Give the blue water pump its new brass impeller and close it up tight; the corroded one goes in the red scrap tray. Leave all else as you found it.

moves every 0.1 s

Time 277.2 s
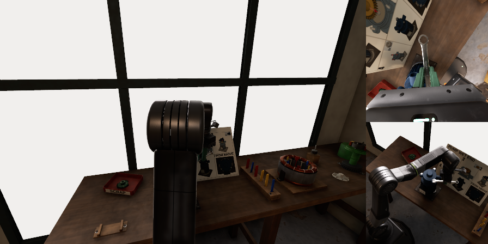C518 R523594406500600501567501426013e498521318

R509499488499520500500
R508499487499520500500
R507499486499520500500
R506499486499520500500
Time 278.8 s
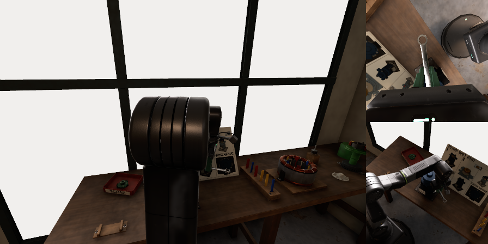C518 R528594387501600502463502407013e497517300

R493499483499522501500
R492499483498522501500
R490499484498522501500
R489499484498522501500
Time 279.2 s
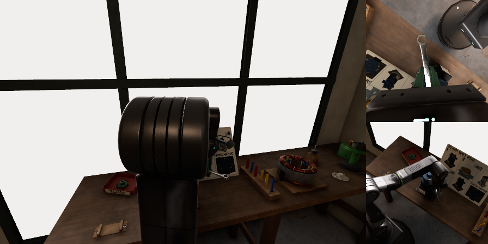C518 R526594383501600502441502419013e496517295

R488499485498522501500
R487499485498522501500
R486499486499522502500
R485499487499522502500
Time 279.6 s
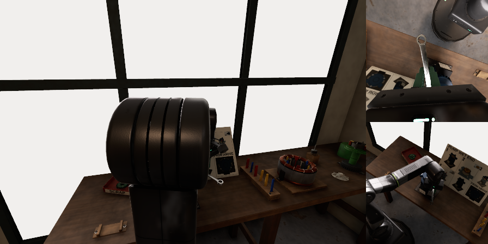C518 R522594378502600502419502442014e495516290

R484499487498522502500
R483499488498522502500
R482499489499522502500
R482499491499521503500
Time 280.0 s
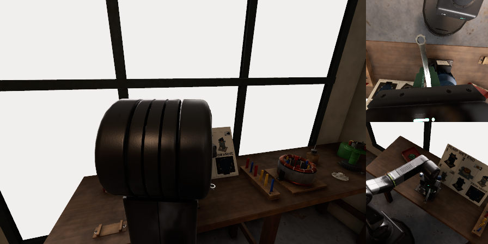C518 R517594376503600502406503467014e494516287

R485500493498514503500
hold
R491500495499504503500
hold
hold
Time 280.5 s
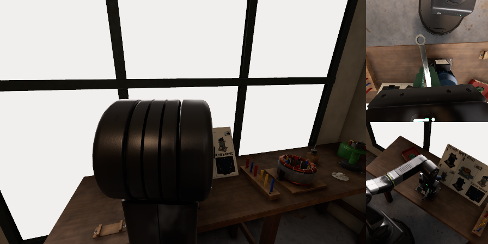C518 R516594375502600501404502473014e494516286

R498499498499492502500
R504499500498483502500
R505500500499488502500
R503500499
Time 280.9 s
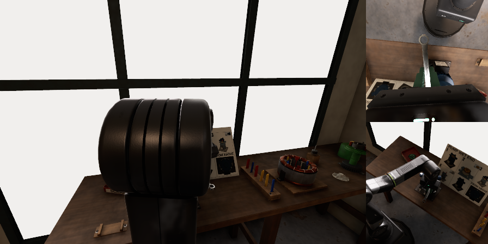C518 R518594376500600500409500459013e495516288

R504498493
R507495489500498500500
R505487491500496500500
R498479495499492500500
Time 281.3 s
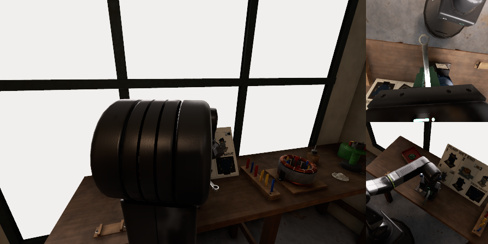C518 R521592373500600500410500456013e495516286

R486472497500481500500
R473471496500470500500
R460478494500462500500
R452487494500457500500
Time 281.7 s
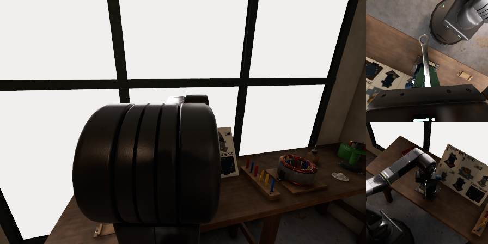C518 R510581371501600500435500424013e495516280

R451495493500455501500
R453499493499455501500
R455502493499455501500
R457504494500454501500
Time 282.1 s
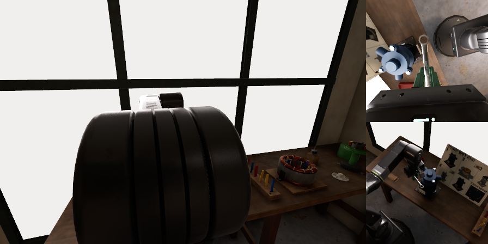C518 R490580369501600500497500400013e497516277

R459505495500454501500
R460506495500454501500
R461508495500455500500
R462510495500455500500
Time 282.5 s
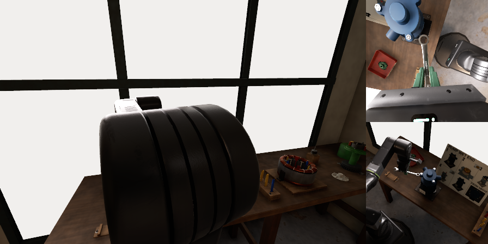C518 R472582366501600500561500421013e498516278

R463512495499454501500
R464514495499454501500
R465516495500455501500
R466519495500455500500
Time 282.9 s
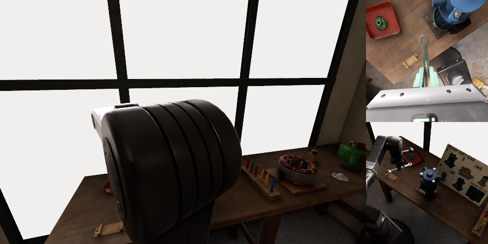C518 R456588364500600500598500478013e497516282

R467521495500455500500
R469524496500455501500
R471527496500454501500
R473530496500454501500
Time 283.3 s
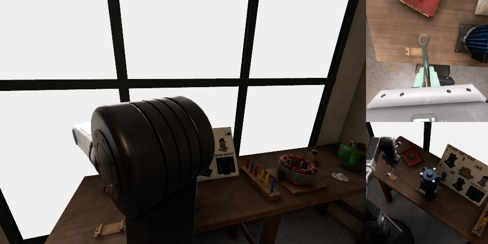C518 R443599362500600500589500545013e492516288

R476534496500455500500
R479538497500455500500
R482543498500454500500
R486546498500455501500
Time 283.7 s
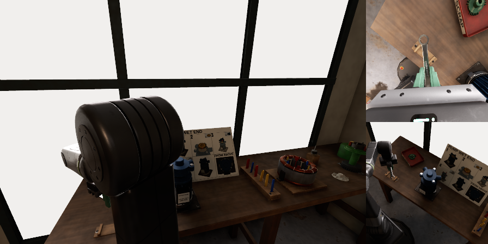C518 R434613361500600500548500588013e483517295

R490549498500457501500
R493548498500461500500
R497539499500471500500
R500527499500483500500
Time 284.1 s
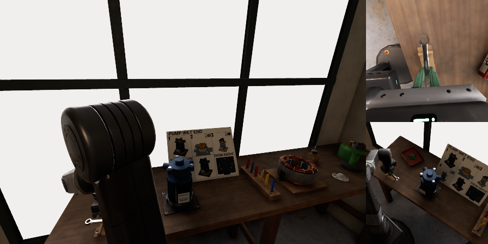C518 R430636360501600500485500599013e473520303

R501513500500492501500
hold
hold
hold
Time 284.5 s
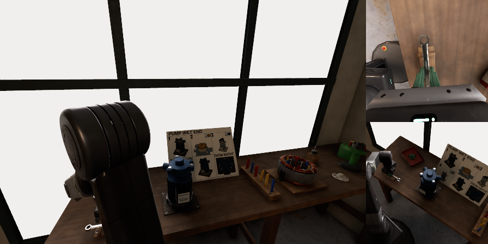C518 R430639361500600500479500598013e472520304

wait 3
R501500500
hold
hold
R500499500
hold
R501501500
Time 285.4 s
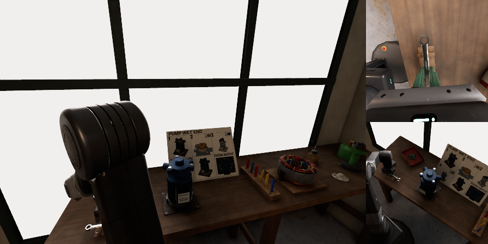C518 R430639361500600500479500598013e472520304

R501504500501500500500
R501506500
R500507500
R501505500
